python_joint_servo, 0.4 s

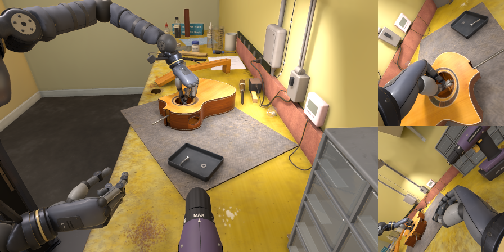R joints 67 27 -99 79 -130 -24 -69, 581 78 142, -21 98 0, 98 21 0, 14, tips 15 26 124, 15 67 126, 6 43 75, -10 41 66, -22 39 60. L joints 26 96 -47 94 101 -37 -12, 447 553 79, -9 1 -100, -99 12 9, 0, tips 13 -39 125, 18 -50 125, 6 -43 74, -10 -40 66, -21 -39 59. Torso joints 771. Camera 925 -146 495, -47 70 -53, 84 53 -4
right.servo_j([1.177, 0.479, -1.733, 1.373, -2.261, -0.420, -1.208])
right.gripper.move(0.014)
right.move_thumb(0.015, 0.026, 0.124)
right.move_index(0.015, 0.067, 0.126)
right.move_middle(0.006, 0.043, 0.075)
right.move_ring(-0.010, 0.041, 0.066)
right.move_little(-0.022, 0.039, 0.060)
left.servo_j([0.449, 1.674, -0.824, 1.635, 1.762, -0.643, -0.202])
left.gripper.move(0.000)
left.move_thumb(0.013, -0.039, 0.125)
left.move_index(0.018, -0.050, 0.125)
left.move_middle(0.006, -0.043, 0.074)
left.move_ring(-0.010, -0.040, 0.066)
left.move_little(-0.021, -0.039, 0.059)
torso.move(0.771)

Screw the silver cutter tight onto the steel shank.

right.servo_j([1.177, 0.476, -1.734, 1.370, -2.261, -0.419, -1.207])
right.move_thumb(0.015, 0.025, 0.125)
right.move_middle(0.006, 0.043, 0.074)
right.move_little(-0.021, 0.038, 0.060)
left.servo_j([0.463, 1.561, -0.745, 1.561, 1.628, -0.856, -0.144])
left.move_thumb(0.015, -0.042, 0.124)
left.move_index(0.017, -0.052, 0.125)
left.move_middle(0.006, -0.043, 0.073)
left.move_little(-0.021, -0.040, 0.059)
